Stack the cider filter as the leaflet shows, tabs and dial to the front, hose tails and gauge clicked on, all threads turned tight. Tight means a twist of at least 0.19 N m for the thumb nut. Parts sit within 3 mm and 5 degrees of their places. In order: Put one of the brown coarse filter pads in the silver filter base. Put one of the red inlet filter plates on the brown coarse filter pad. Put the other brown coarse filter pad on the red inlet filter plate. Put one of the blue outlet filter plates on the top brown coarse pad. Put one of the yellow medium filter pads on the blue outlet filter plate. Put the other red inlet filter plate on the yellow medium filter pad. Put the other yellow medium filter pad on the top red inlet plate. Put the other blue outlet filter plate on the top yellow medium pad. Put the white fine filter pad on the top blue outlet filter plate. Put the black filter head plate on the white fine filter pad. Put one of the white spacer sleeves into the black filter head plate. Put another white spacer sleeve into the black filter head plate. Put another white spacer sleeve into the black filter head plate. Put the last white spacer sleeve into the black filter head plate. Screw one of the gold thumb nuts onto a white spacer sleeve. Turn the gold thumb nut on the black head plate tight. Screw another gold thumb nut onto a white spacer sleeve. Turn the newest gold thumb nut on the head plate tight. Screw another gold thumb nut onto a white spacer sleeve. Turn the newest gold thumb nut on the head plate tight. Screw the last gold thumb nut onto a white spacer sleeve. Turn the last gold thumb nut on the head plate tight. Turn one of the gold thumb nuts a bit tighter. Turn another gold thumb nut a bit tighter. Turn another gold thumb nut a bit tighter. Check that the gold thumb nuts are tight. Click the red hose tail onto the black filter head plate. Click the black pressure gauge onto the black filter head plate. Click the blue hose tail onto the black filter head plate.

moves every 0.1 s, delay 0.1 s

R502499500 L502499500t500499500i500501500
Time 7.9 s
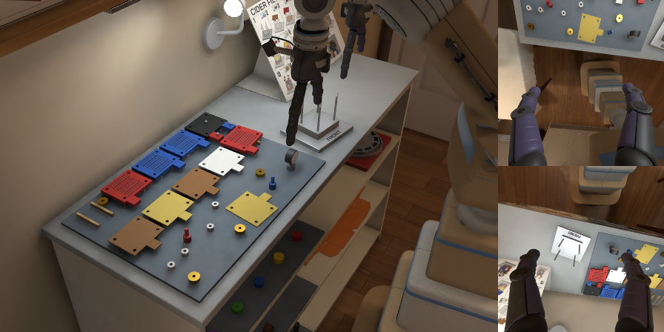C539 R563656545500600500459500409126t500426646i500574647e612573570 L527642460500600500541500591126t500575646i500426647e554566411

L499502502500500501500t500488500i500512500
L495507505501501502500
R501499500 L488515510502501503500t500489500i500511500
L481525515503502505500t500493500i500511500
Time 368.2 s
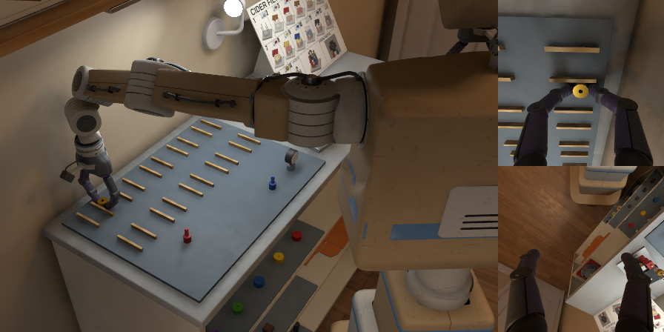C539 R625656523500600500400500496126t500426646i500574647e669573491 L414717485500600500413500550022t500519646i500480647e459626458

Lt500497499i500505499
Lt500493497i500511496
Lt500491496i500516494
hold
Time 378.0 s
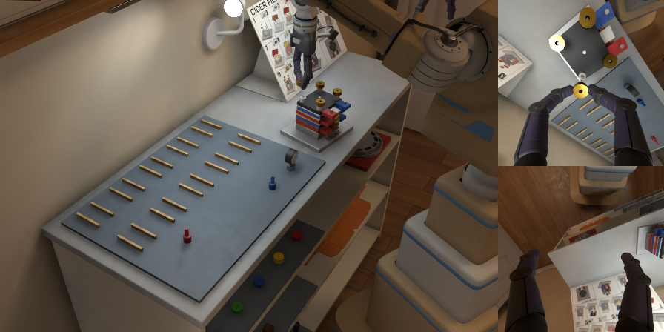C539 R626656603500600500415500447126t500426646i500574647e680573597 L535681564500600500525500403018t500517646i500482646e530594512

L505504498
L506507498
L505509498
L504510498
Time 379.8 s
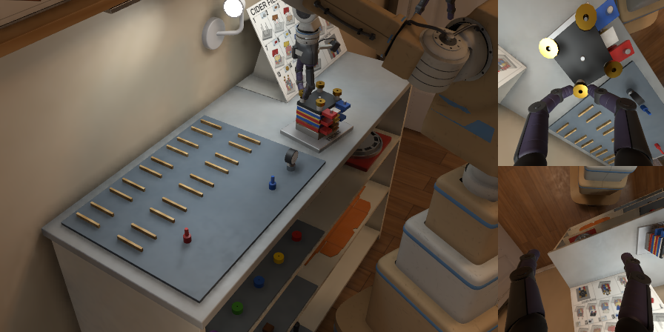C539 R626656603500600500415500447126t500426646i500574647e680573597 L537689563500600500525500403018t500517646i500482646e529599513

L501499499500503501500
L501499499500508501500
L501499499500521500500
L501499499500538500500e505494504
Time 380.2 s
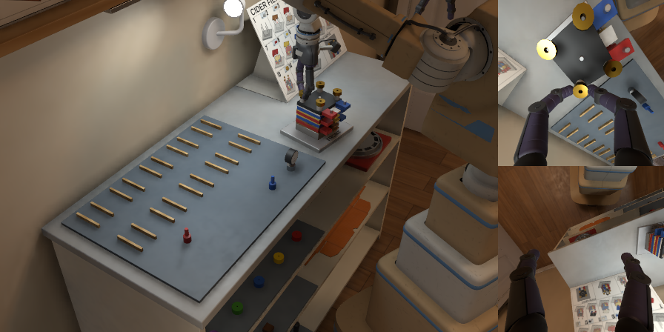C539 R626656603500600500415500447126t500426646i500574647e680573597 L537689563499600500516500401018t500517646i500482646e529599513

L501499499500548500500
L501499499500552500500
L501499500500552500500
L502499499500553500500
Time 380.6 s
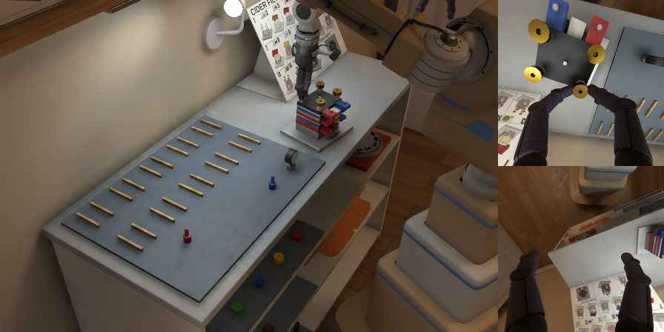C539 R626656603500600500415500447126t500426646i500574647e680573597 L537689563500600500456500410018t500517646i500482646e531596513

L502499499500552501500e501502502
L502499499500552501500
L502499499500552500500e500504502
L502499499500553500500
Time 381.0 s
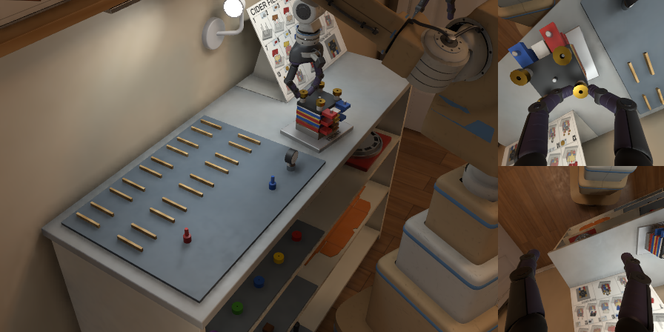C539 R626656603500600500415500447126t500426646i500574647e680573597 L537689563500600500405500468018t500517646i500482646e531595513

L502499499500553500500e501503503
L502498499500552501500
L502499499500553500500e501503503
L502499499500552500500
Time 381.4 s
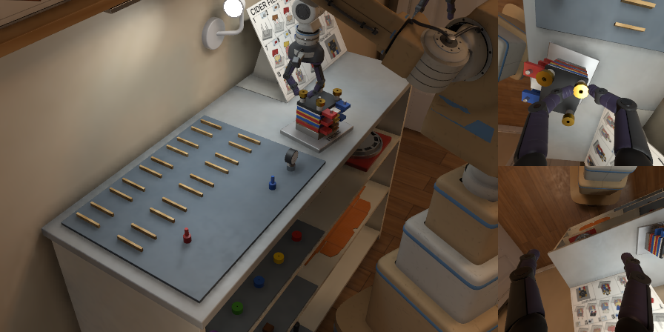C539 R626656603500600500415500447126t500426646i500574647e680573597 L537689563500600501411500545018t500518646i500483646e531595513

L502499499500553500500e501503503
L502498499500553501500
L502499499500553500500e501503503
L502499499500553500500
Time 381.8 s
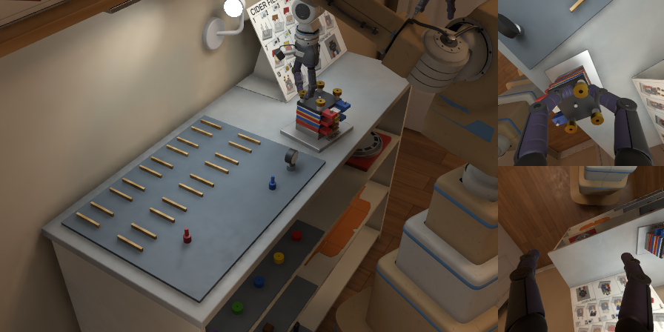C539 R626656603500600500415500447126t500426646i500574647e680573597 L537689563500600500479500598018t500518646i500483646e531595513

L501498499500552500500e500503502
L502498498500552500500
L501499498500553500500e501503503
L501499499500553501500
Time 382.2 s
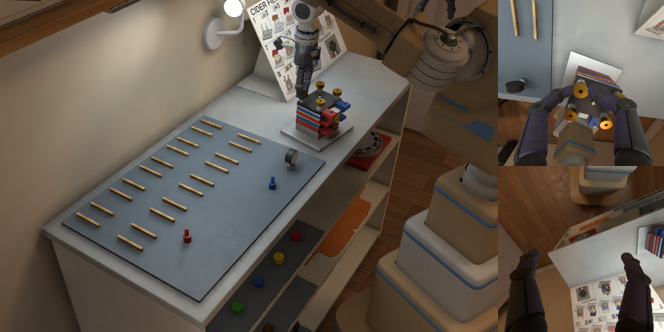C539 R626656603500600500415500447126t500426646i500574647e680573597 L537689563501600500546500589018t500518646i500482646e531595513

L501498499500553501500e501502502
L502498498500553500500
L501499499500552500500
L501498499500552500500
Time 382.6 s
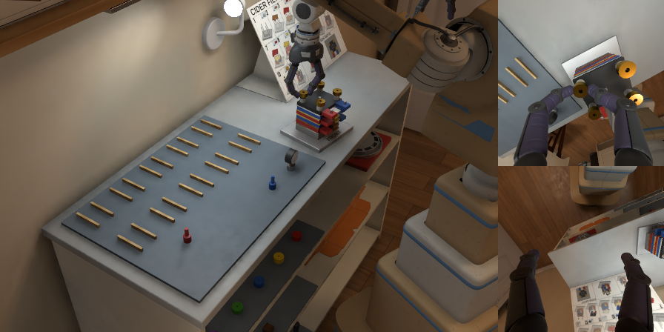C539 R626656603500600500415500447126t500426646i500574647e680573597 L537689563500600500596500529018t500517646i500482646e531595514

L501498498500540500500
L501499499500519500500
L501498499500505500500
hold
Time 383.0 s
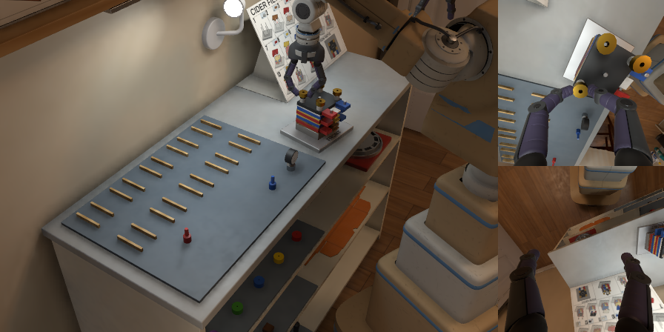C539 R626656603500600500415500447126t500426646i500574647e680573597 L537689563500600500596500474018t500517646i500482646e533592514

hold
Lt500495498i500507498
Lt500499500i500501500
L501498499500498500500t500502500i500498500
L500498499500493500500t500504500i500496500
L500499499500475500500
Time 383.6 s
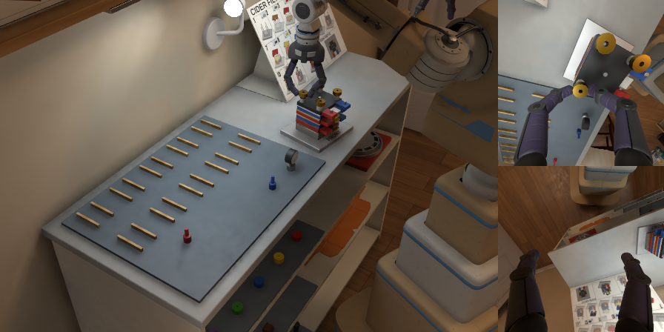C539 R626656603500600500415500447126t500426646i500574647e680573597 L537689563500600500597500474021t500519646i500481646e533592514

L501499499500456500500i500499500
L501499499500447500500t500502500i500499500
L501499499500446500500
L501498499500446500500
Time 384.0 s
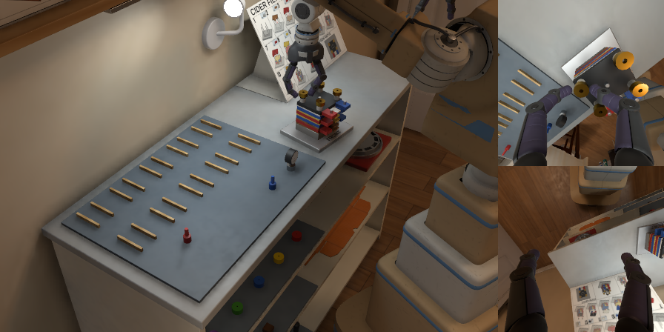C539 R626656603500600500415500447126t500426646i500574647e680573597 L537689563501600500595500530027t500522646i500478646e531596513

L501498499500446501500i500499500
L502499499500445501500
L502499499500446500500
L501499499500445500500e501502502
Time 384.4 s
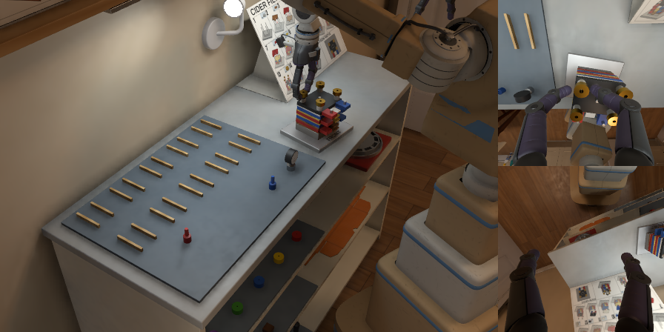C539 R626656603500600500415500447126t500426646i500574647e680573597 L537689563500600500544500590029t500523646i500477646e529600513

L501498499500445500500
L501498499500447500500e502498502
L501499499500445500500
L502498500500446500500e503498503
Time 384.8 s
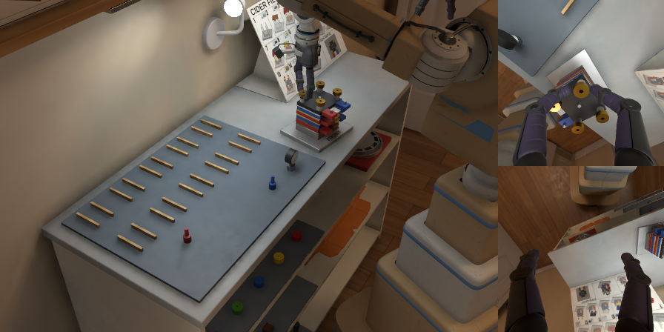C539 R626656603500600500415500447126t500426646i500574647e680573597 L536689563500600500464500593029t500523646i500477646e529600513

L501499499500446500500
L501498499500445500500e502499502
L501499499500446500500
L502498499500445500500e501501502
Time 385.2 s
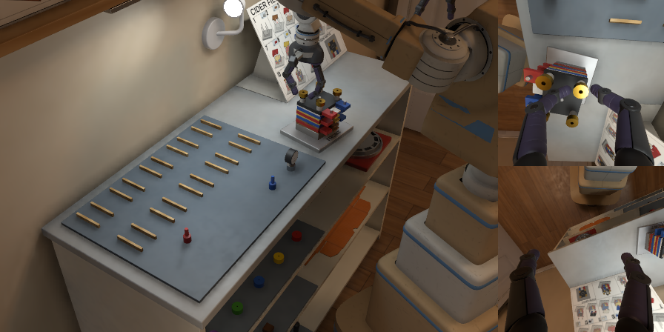C539 R626656603500600500415500447126t500426646i500574647e680573597 L536689563500600500407500537029t500523646i500477646e529600513

L501499499500445500500e501501502
L501498500500447500500e502500503
L501499499500446500500e502499502
L501498499500446500500e502499502
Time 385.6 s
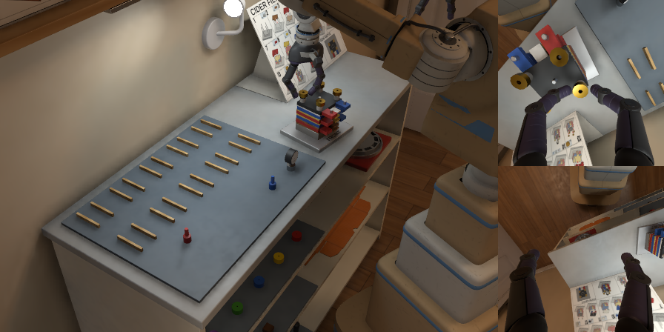C539 R626656603500600500415500447126t500426646i500574647e680573597 L537689563500600500410500457029t500523646i500477646e529600513

L502498499500446500500e501501502
L502499499501446500500e501501502
L501499499500449500500
L501498499500468500500e502501503
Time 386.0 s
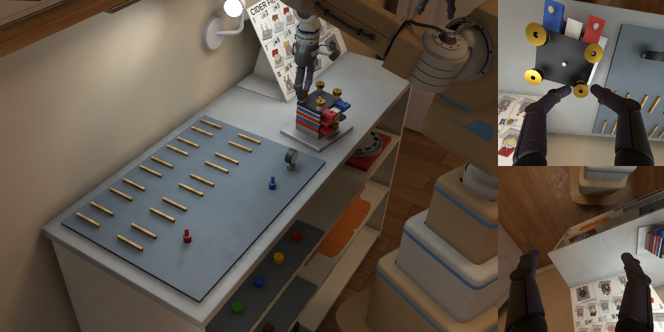C539 R626656603500600500415500447126t500426646i500574647e680573597 L537689563500600500469500405029t500523646i500477646e529600513

L501499499500490500500
hold
Lt500496500i500504500
hold
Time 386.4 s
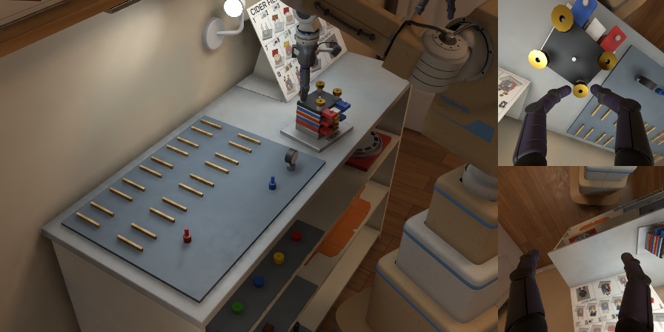C539 R626656603500600500415500447126t500426646i500574647e680573597 L537689563500600500497500400029t500523646i500477646e529600513

Lt500496500i500504500
Lt500496500i500504500
L501498499t500496500i500505500
Lt500499499i500503499
Lt500495498i500509497
Lt500490496i500516494
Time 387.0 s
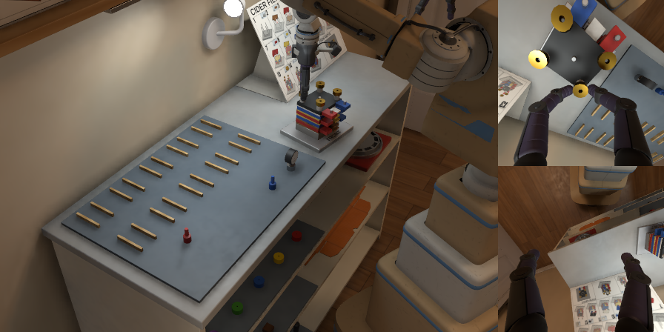C539 R626656603500600500415500447126t500426646i500574647e680573597 L537689563500600500497500400019t500518646i500482647e529600513

Lt500489496i500517493
L501498499500505500500t500488496i500518493
L501498499500514500500
L501498499500530500500
L501498499500545500500
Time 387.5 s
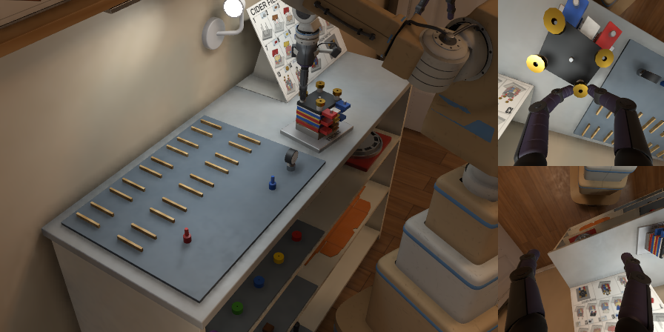C539 R626656603500600500415500447126t500426646i500574647e680573597 L537689563500600500482500402018t500517646i500482646e529599513

L502498499500552500500e505491502
L502498499501553500500
L501498499500553500500
L501498499500554501500e503498503
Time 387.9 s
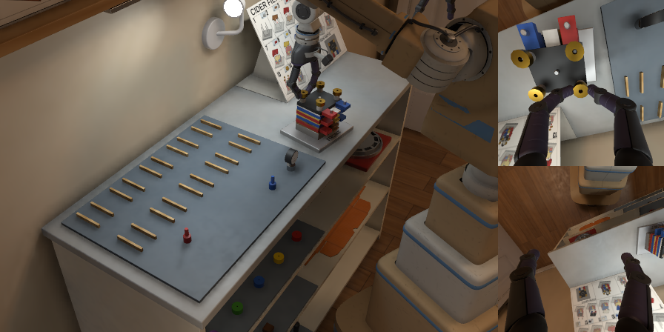C539 R626656603500600500415500447126t500426646i500574647e680573597 L537689563500600500418500442018t500517646i500483646e531596513

L501498499500553501500e501502502
L501498499500554500500
L501498499500552500500e501501502
L501498499500553500500
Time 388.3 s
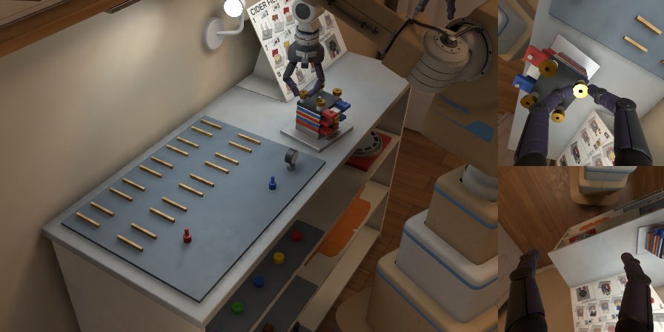C539 R626656603500600500415500447126t500426646i500574647e680573597 L536689563500600500402500519018t500517646i500482646e531595513

L501498498500553500500e500503502
L501498498500554500500
L501498499500552500500e501501502
L501498499500554501500
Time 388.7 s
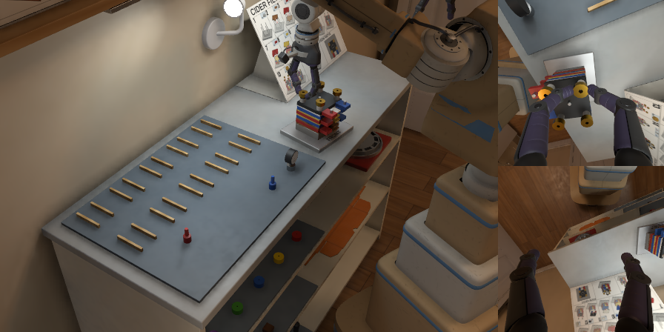C539 R626656603500600500415500447126t500426646i500574647e680573597 L537689563501600500444500583018t500517646i500483646e531595513

L501498498500554501500e501502502
L501498499500552500500
L501498499500553500500e501502502
L501498499500554500500
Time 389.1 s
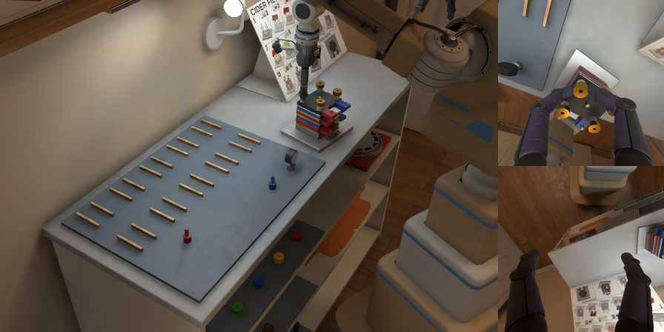C539 R626656603500600500415500447126t500426646i500574647e680573597 L537689563500600500521500598018t500517646i500483646e531595514

L501498499500554500500e500503502
L501498499500553500500
L500498499500553500500e500502501
L501498499500554500500
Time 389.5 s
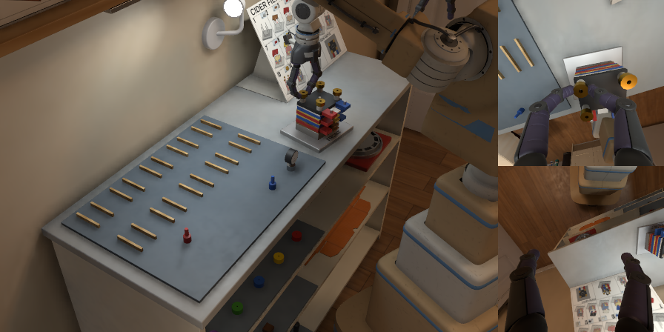C539 R626656603500600500415500447126t500426646i500574647e680573597 L537689563500600500585500553018t500517646i500483646e531595514

L501498499500553500500
L501498499500549500500
L501498499500532500500
hold
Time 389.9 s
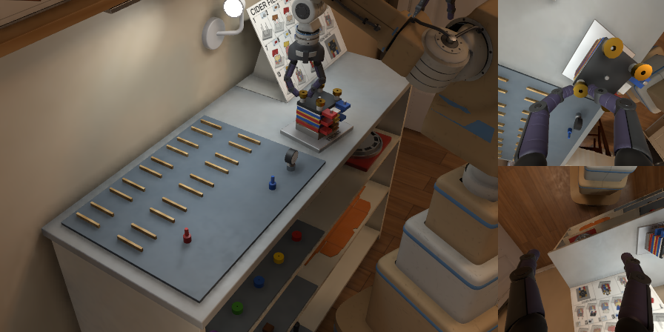C539 R626656603500600500415500447126t500426646i500574647e680573597 L537689563500600499598500482018t500517646i500483646e532593514

hold
hold
L501498499501501500500t500494498i500509497
Lt500499500i500501500
L501498499500498500500t500502500i500498500
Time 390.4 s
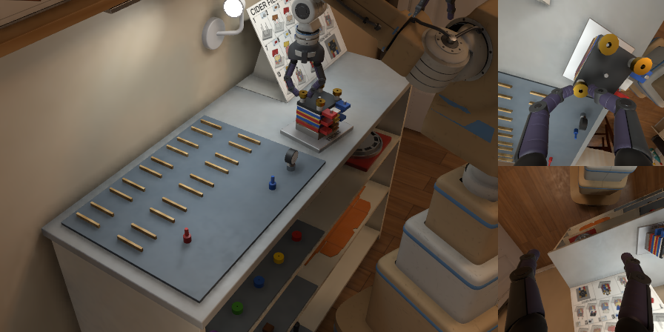C539 R626656603500600500415500447126t500426646i500574647e680573597 L537689563500600500597500478018t500517646i500483646e533593514

L501499499500492500500t500504500i500496500
L501499499500474500500t500504500i500496500
L501499499500456500500t500503500i500497500
L501499499500448500500t500502500
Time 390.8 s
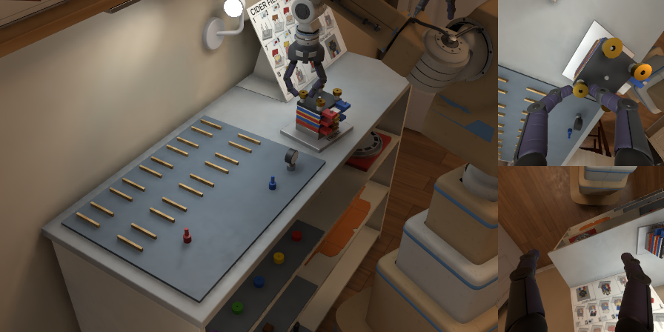C539 R626656603500600500415500447126t500426646i500574647e680573597 L537689563500600500600500496025t500521646i500479647e532594514

L501499499500446500500
L501499499500446500500
L501498499500446500500
L501499499499446500500
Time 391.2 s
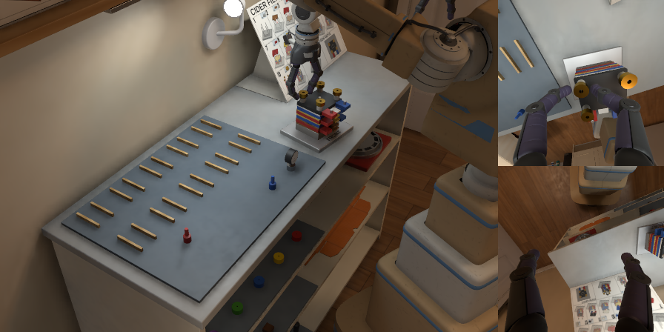C539 R626656603500600500415500447126t500426646i500574647e680573597 L537689563501600500573499568029t500523646i500478647e529598513

L502499499499446500500e501504503
L501499499500447500500
L501498500500446501500e502499502
L501498499500445500500
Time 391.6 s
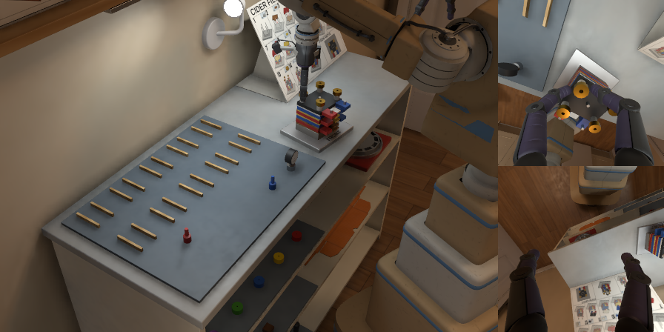C539 R626656603500600500415500447126t500426646i500574647e680573597 L537689563501600500501500600029t500523646i500478647e529601513

L502498499500446500500e501501502
L501499499500447500500e502500503
L501498499500447500500e502500503
L502498499500445500500e502498502
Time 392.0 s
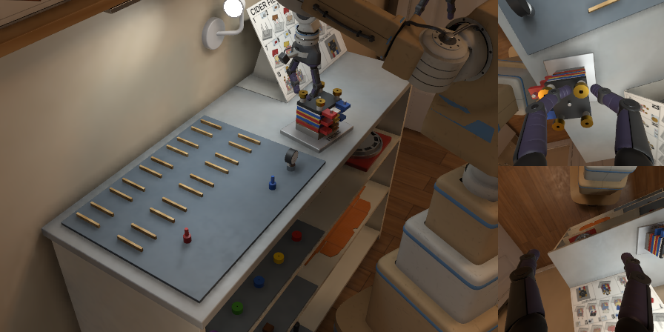C539 R626656603500600500415500447126t500426646i500574647e680573597 L536689563500600500428500570029t500523646i500478647e529600513

L502499499500446500500
L501499499500446500500e502501503
L501499499500446500500
L501498500500446500500e502499502
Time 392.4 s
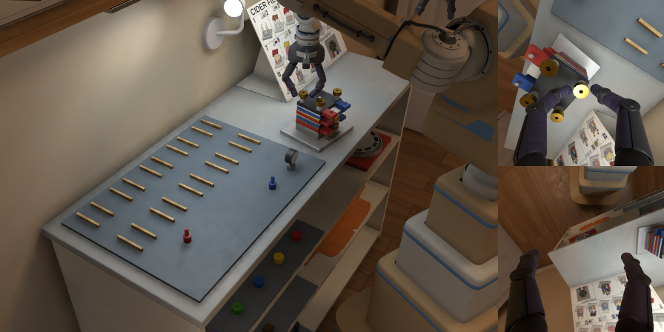C539 R626656603500600500415500447126t500426646i500574647e680573597 L537689563500600500400500495029t500523646i500478647e529600513

L501498499500446500500
L502498499500446500500e502498502
L501499499500447500500
L501498499500446500500e502499502
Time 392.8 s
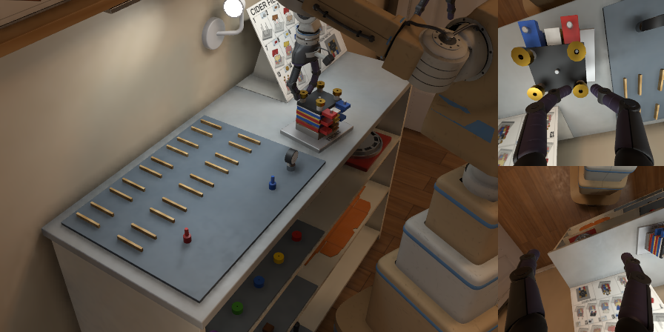C539 R626656603500600500415500447126t500426646i500574647e680573597 L537689563499600500443500418029t500523646i500478647e529600513

L501499499500450500500
L501498500501469500500
L501499499
L501499498500498500500
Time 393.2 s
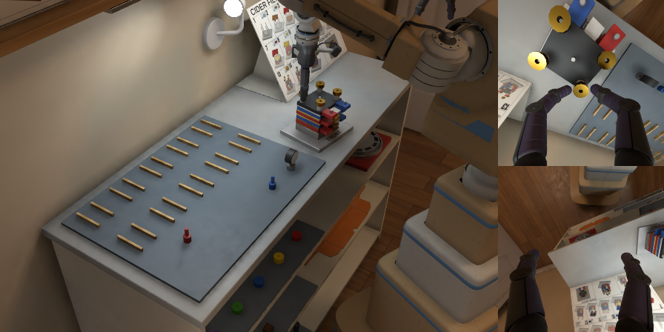C539 R626656603500600500415500447126t500426646i500574647e680573597 L537689563500600500496500400029t500523646i500478647e529601513

Lt500494500i500506500
hold
Lt500494500
Lt500499499i500502499
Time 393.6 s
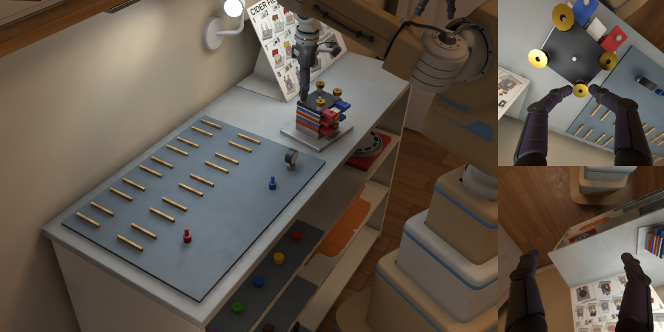C539 R626656603500600500415500447126t500426646i500574647e680573597 L536689563500600500498500400022t500519646i500480647e529601513

Lt500495498i500508497
Lt500490496i500515494
L502498499500501500500t500487495i500519492
L502498499500506500500
L501498499500514500500
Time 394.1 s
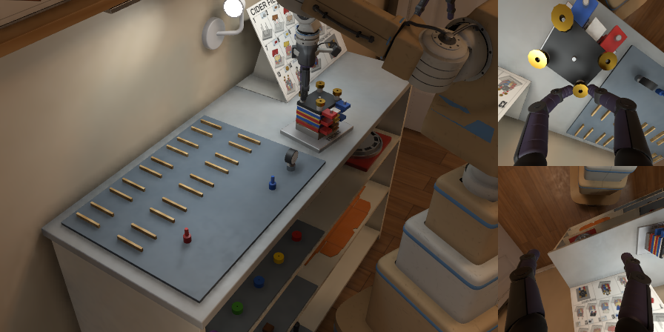C539 R626656603500600500415500447126t500426646i500574647e680573597 L537689563500600500496500400019t500517646i500482646e529601513

L501498499500530500500i500518493e504494503
L502498499500545500500
L502498499500551501500
L502498499500553500500e506490503
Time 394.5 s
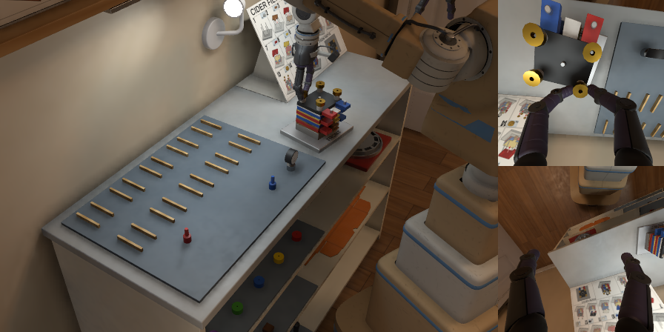C539 R626656603500600500415500447126t500426646i500574647e680573597 L536689563500600500448500415018t500517646i500482646e529599513

L501498499500553500500
L501497499500554500500e503497502
L502498499500554500500
L501498499500554500500e501502502
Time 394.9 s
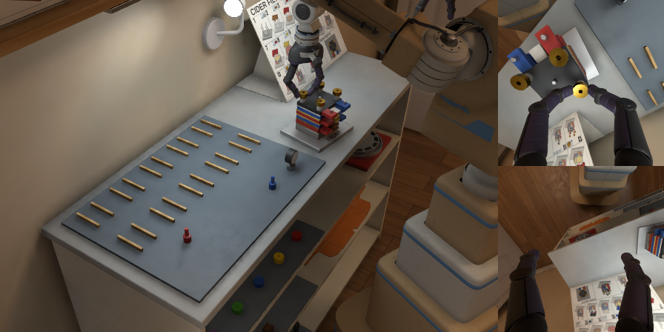C539 R626656603500600500415500447126t500426646i500574647e680573597 L537689563500600500403500477018t500517646i500482646e531596513

L501498499500554501500
L501498499500552501500e501501502
L502497499500552500500
L501498499500552500500e500502501
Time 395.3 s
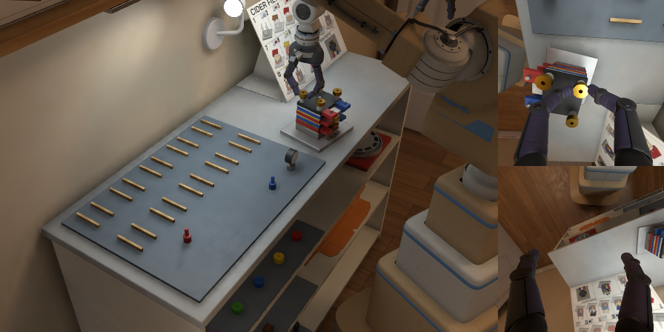C539 R626656603500600500415500447126t500426646i500574647e680573597 L537689563500600500416500554018t500517646i500482646e531595514

L501498499500554500500
L501498498500553500500e500502501
L501497498500553500500
L501498499500553500500e500502501
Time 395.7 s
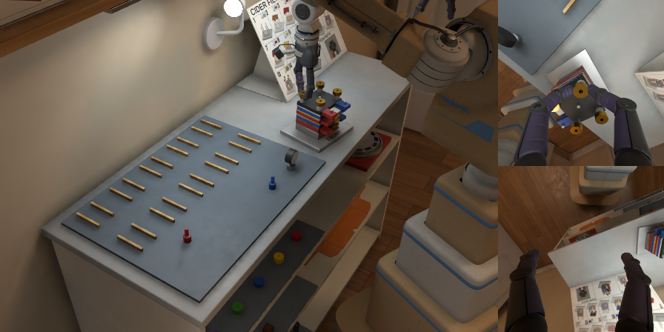C539 R626656603500600500415500447126t500426646i500574647e680573597 L537689563500600500481500598018t500517646i500483646e531595513

L501498499500553500500
L501498499500553500500e501502502
L501498499500553500500
L501498499501553500500e500501501
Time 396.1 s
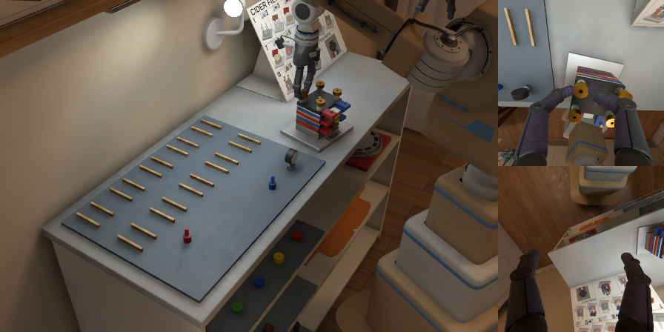C539 R626656603500600500415500447126t500426646i500574647e680573597 L537690563501600500557500582018t500517646i500483646e531595514

L501497499501553500500
L501498499500554500500e501502502
L501498499500553501500
L501497499500550500500
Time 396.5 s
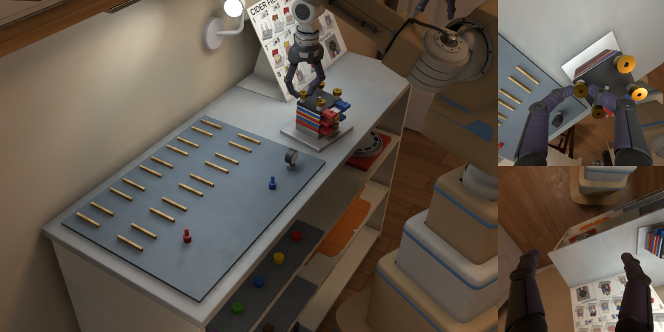C539 R626656603500600500415500447126t500426646i500574647e680573597 L537690563500600500599500517018t500517646i500483646e531595514

L501497499500531500500
L501498499500512500500
hold
hold
